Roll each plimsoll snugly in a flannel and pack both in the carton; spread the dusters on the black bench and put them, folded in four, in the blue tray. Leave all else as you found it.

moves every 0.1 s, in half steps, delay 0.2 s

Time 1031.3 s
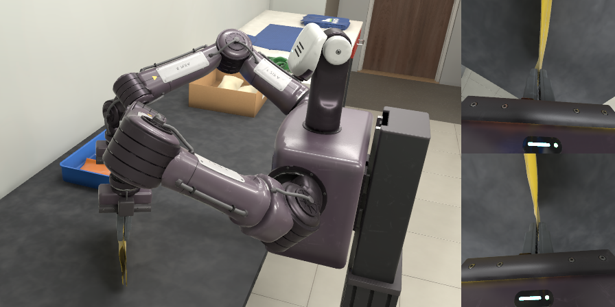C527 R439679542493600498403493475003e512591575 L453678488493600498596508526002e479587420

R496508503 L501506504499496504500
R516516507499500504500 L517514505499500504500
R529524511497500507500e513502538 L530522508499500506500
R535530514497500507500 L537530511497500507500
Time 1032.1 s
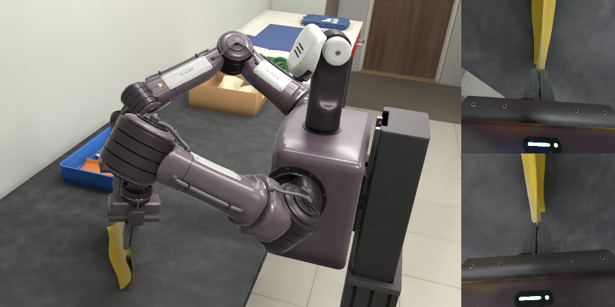C527 R441687544485599495406484470003e514593581 L458687490485599495594516530002e476589425

R548530515498500511500 L547530513496500511500
R545530514496500511500 L547532513496500511500e491502557
R545534514496500511500 L545534514496500511500e492504567
R545536514496500513500 L545536514496500511500
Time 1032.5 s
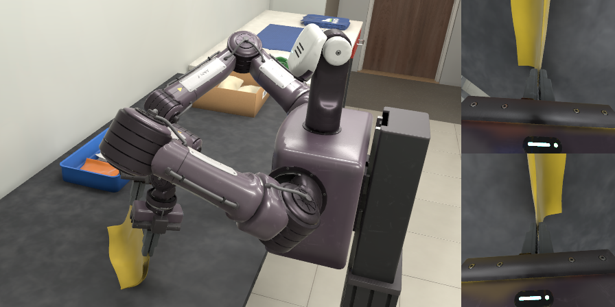C527 R451694547478597493407476471003e521596593 L468694493477597493593524529002e474590434

R543536514496500513500 L543536512496500513500
R541534512496500513500e534542548 L541536512496500513500
R539532511496500513500e536552550 L539530511496500513500
R535528512496500513500e537544542 L534526510496500513500
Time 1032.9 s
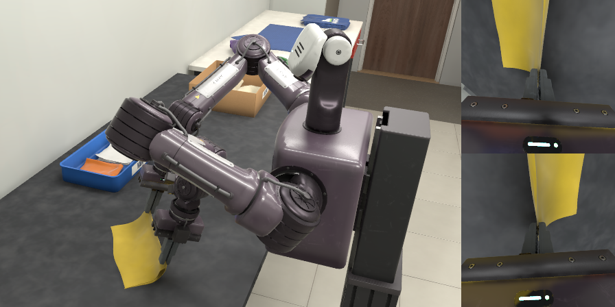C527 R461702550468594490410467472003e528600603 L477702497468594490590533528002e473592449

R530520508496500511500e535538536 L532522508496500511500e523504577
R527518505496500511500e537542532 L527518505496500511500e532494573
R521512504498500509500e529532523 L521512504498500509500e527498554
R515506503499500506500 L515508501499500504500
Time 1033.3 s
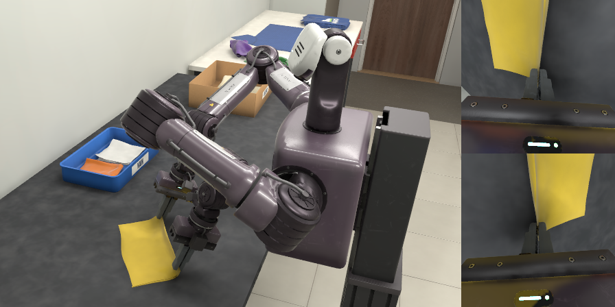C527 R467707552461591488413459473003e536610613 L484707499461591488587541527002e476595467

R506502499 L506502499498500502500
L501500496
hold
hold
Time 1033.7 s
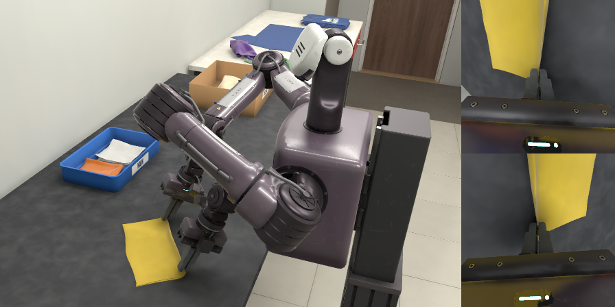C527 R470709553456589486415454474003e541614616 L487709500457589486585546526002e480595475

hold
hold
hold
L501500496
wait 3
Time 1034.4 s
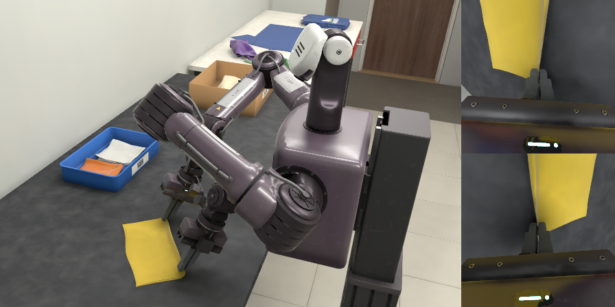C527 R470709553457589486415455474003e541614616 L487709500457589486585546526002e480595475

R500498498500500500514 L502498498500500500514
hold
R502498500
hold
hold
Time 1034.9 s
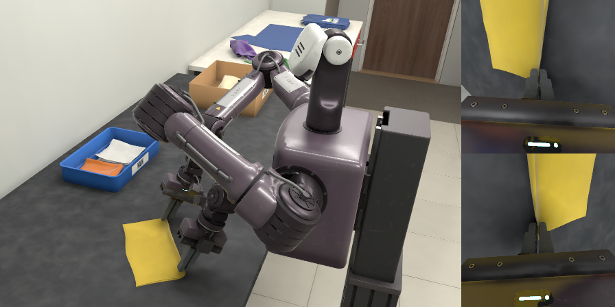C527 R470709553457589486415455474011e541614616 L487709499457589486585545526005e480595475

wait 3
R504498497 L504498499
R508496498 L508496500
R513490502500500500503 L513492502500500500503
R515482503 L515484501
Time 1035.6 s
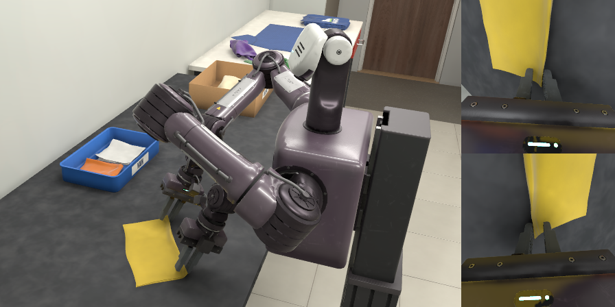C527 R470709553457589486415455474017e542614616 L487709500457589486585545526016e480595475

R515476503502500498506 L515476501502500498506e509478492
R515472501503500493500 L515472501503500493500e513462481
R512464500504500489511 L513464502504500489505e509456460
R510454500505500485500 L513454502505500485500e496462436
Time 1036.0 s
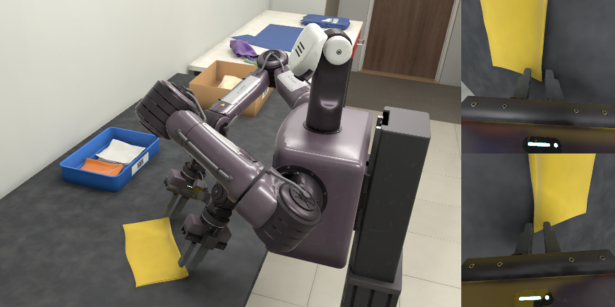C527 R473706554457589486415455474017e545613617 L490706500457589486585545526022e481592475

R508452500507500482507 L510454500507500482503e491474431
R506460501506500487500 L506464501506500487500
R504476499502500491500 L504476499502500491500
R504490499
